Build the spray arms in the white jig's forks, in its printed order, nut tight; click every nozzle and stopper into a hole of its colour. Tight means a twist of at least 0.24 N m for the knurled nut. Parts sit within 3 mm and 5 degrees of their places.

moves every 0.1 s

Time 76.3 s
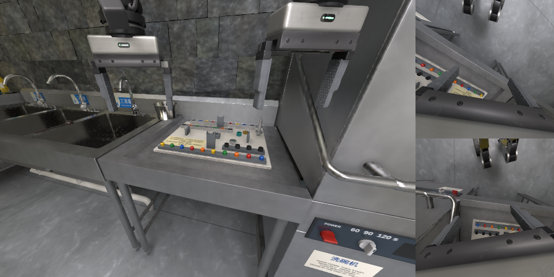C527 R538512313500600500401500489110e592477269 L465517327500600500401500489110e427476268 E493527

hold
R500497500 L500497500
R500491500e500491500 L500491500e500491500
R500482500e500482500 L500482500e500482500
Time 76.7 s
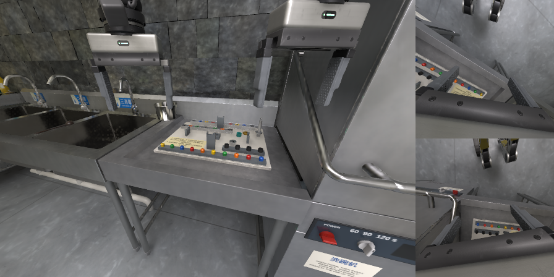C527 R538511313500600500401500489110e592478269 L465516327500600500401500489110e427477268 E493527

R500476500e500478500 L500476500e501478500
R500476500e499478500 L500476500e501479500
R500478500e499479500 L500478500e500479500
R500479500e500479500 L500479500e500479500
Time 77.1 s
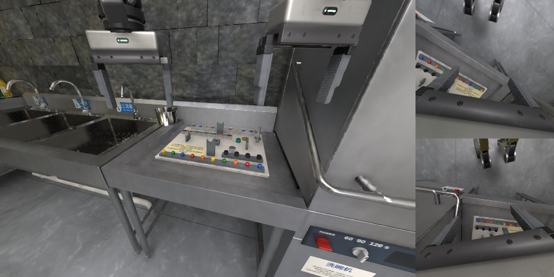C527 R538510313500600500401500489110e592478269 L465515327500600500401500489110e427477268 E493527

R500483500e501480500 L500483500e499480500
R500491500e502486500 L500491500e498485500
hold
hold
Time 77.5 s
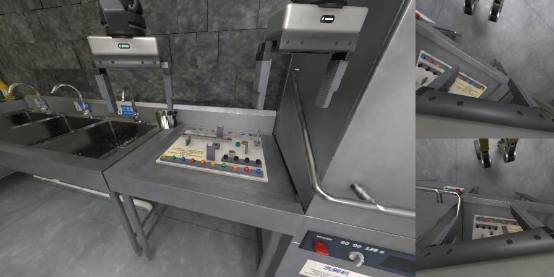C527 R538512313500600500401500489110e592477269 L465517327500600500401500489110e427476268 E493527

hold
hold
R500500499 L499500499
R503502496 L491504497500497500500
R507505492e512507499 L482509495500494500500
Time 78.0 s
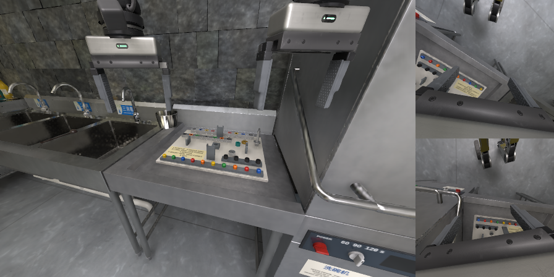C527 R539512312500600500401500489110e593477268 L464518327500600500401500487110e425476267 E493527

R509507488e517511500 L475513492500493500500
R511508487 L470515491500492500500e471506489
R512509485 L467517490500491500500e466511489
R513510484 L464518489500490500500e466512488
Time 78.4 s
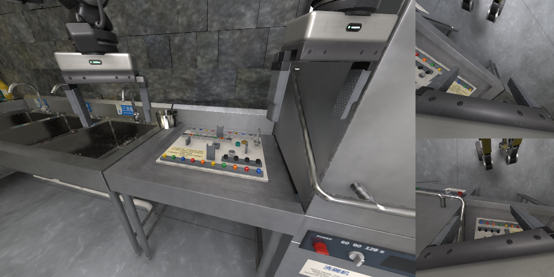C527 R544516306500600500401500489110e601481267 L451525323500600500403500475110e413479263 E493527

R514511483e519514494 L462519489500489500500e464516487
R515511482e521519497 L461520488500489500500
R515512482 L459522487500488500500e466521484
R515512481 L458521487500488500500e466525483
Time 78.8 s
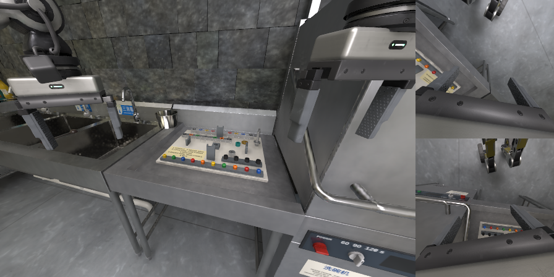C527 R550521298500600500401500489110e609489264 L434534318500600500409500459110e397487256 E493527

R515512480e518519492 L457522487499488500500e470525482
R516512481e518523495 L458522487499488500500e472528482
R516512482e517522494 L459522488500488501500
R515511482e515521494 L459521488500489501500
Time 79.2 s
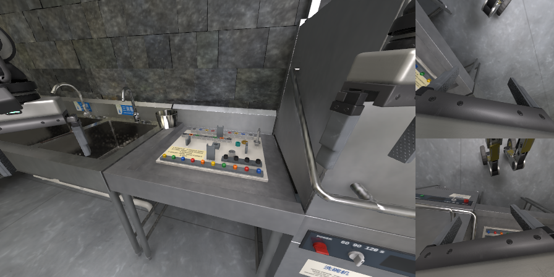C527 R557526290500600500401500489110e617498260 L415543312500600500418500443110e384498247 E493527

R514510482e514522495 L462519488500489500500e480528482
R513510483 L464519489500489500500e482531484
R512510485 L466518490500491500500e487524484
R512509486e509519496 L469515491500492500500e492517484
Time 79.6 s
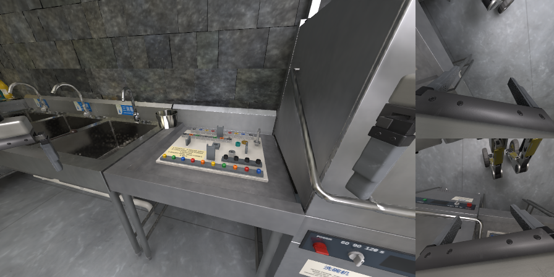C527 R563531282500600500401500489110e623507257 L399552307501600500428501431110e377510240 E493527

R510507488 L474513492500492501500
R508506491 L478511494500494501500
R504503495 L487507496499497500500
R501501498
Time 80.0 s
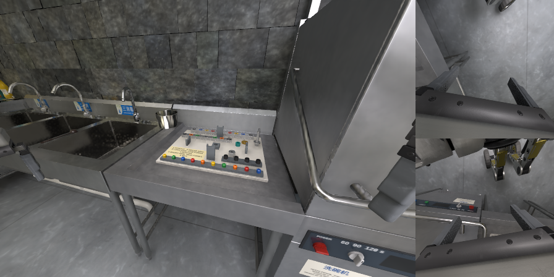C527 R566533278500600500401500489110e626513256 L390557304501600500435500424110e374515235 E493527

hold
hold
hold
hold
E508502
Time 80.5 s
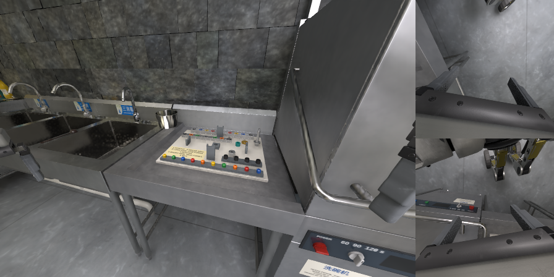C527 R566534278500600500401500489110e625513255 L390557305500600500434500424110e375515236 E494527

E531507
E564515
E596523
E619529
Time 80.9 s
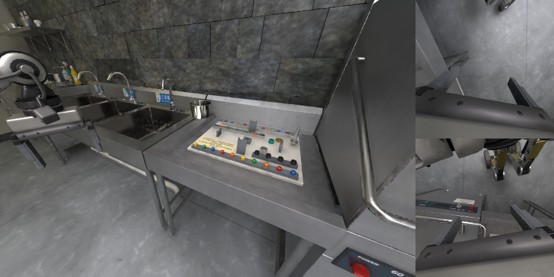C531 R578532258500600500402500518110e628511220 L416555334500600500416500446110e382513272 E510531

E625530
E615528
E588521
E553513
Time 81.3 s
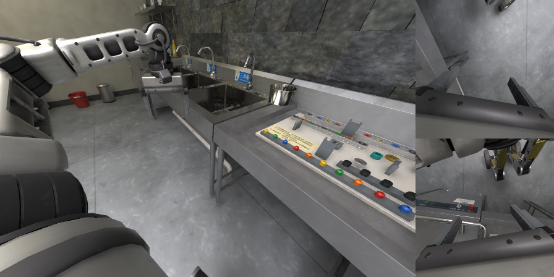C537 R583530222500600500420500560110e610509164 L473553362500600499400500490110e414511323 E537537

hold
hold
hold
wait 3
B499500500
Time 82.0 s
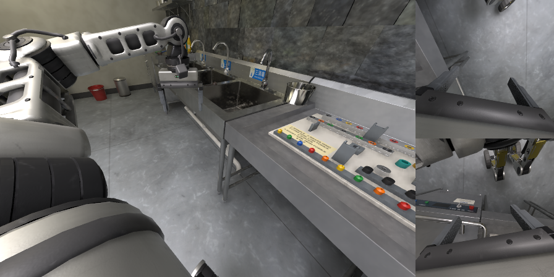C538 R582529218500600500424500565110e606509159 L480553364500600499400500496110e419511327 E540538

B490500500
B476500500
B461500500
B451500500
